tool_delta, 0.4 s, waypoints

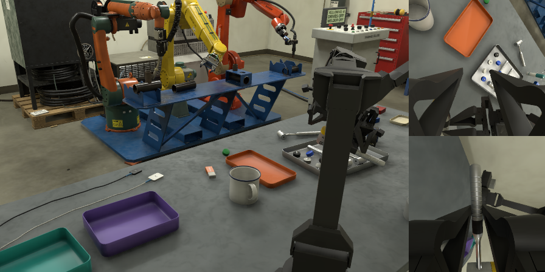R 416 425 905, -27 40 -88, 9 -90 -43, 15. L 304 357 985, -11 89 43, 34 -38 86, 41. Camera 582, 0 39 92, 100 -1 0

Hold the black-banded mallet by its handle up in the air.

R473494481497492534490 L562532578500500413500
